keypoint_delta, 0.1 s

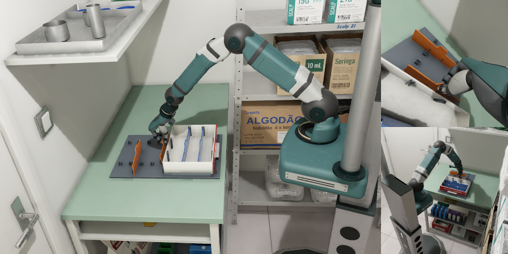R -186 847 1265, 19 98 6, -96 17 24, 0, tips 15 40 124, 16 53 125, 6 44 72. Base. Camera 920, -4 53 85, 100 8 0

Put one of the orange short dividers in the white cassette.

R500486500t502513495i503486495m500500497 B500500500
